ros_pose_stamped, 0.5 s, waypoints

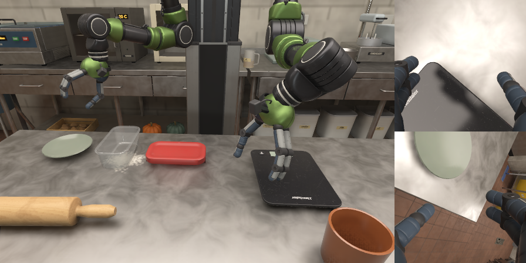R 318 -439 128, 47 -48 -74, 51 -54 67, 65, tips 0 -42 146, 12 40 146, -12 40 146. L 577 101 85, 28 -28 -92, -81 -58 -7, 101, tips 0 58 149, 12 -60 149, -12 -60 149. Camera 1020 -4 387, -88 -5 -46, -6 100 0
right_pose: {position: {x: 0.3185, y: -0.4388, z: 0.1276}, orientation: {x: 0.866, y: 0.349, z: 0.137, w: 0.331}}
right_gripper: {position: 0.0645}
right_thumb: {thumb_x: 0.0000, thumb_y: -0.0416, thumb_z: 0.1457}
right_index: {index_x: 0.0115, index_y: 0.0399, index_z: 0.1463}
right_middle: {middle_x: -0.0115, middle_y: 0.0402, middle_z: 0.1464}
left_pose: {position: {x: 0.5773, y: 0.1012, z: 0.0848}, orientation: {x: 0.868, y: -0.452, z: 0.196, w: 0.062}}
left_gripper: {position: 0.1008}
left_thumb: {thumb_x: 0.0000, thumb_y: 0.0576, thumb_z: 0.1488}
left_index: {index_x: 0.0115, index_y: -0.0603, index_z: 0.1493}
left_middle: {middle_x: -0.0115, middle_y: -0.0603, middle_z: 0.1493}

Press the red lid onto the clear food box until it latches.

right_pose: {position: {x: 0.3125, y: -0.4460, z: 0.1332}, orientation: {x: 0.870, y: 0.336, z: 0.131, w: 0.336}}
right_gripper: {position: 0.0649}
right_thumb: {thumb_x: 0.0000, thumb_y: -0.0419, thumb_z: 0.1457}
right_index: {index_x: 0.0115, index_y: 0.0400, index_z: 0.1462}
right_middle: {middle_x: -0.0115, middle_y: 0.0406, middle_z: 0.1464}
left_pose: {position: {x: 0.4503, y: -0.0801, z: 0.0799}, orientation: {x: 0.694, y: -0.622, z: 0.276, w: 0.233}}
left_gripper: {position: 0.1222}
left_thumb: {thumb_x: 0.0000, thumb_y: 0.0696, thumb_z: 0.1448}
left_index: {index_x: 0.0115, index_y: -0.0693, index_z: 0.1463}
left_middle: {middle_x: -0.0115, middle_y: -0.0693, middle_z: 0.1463}
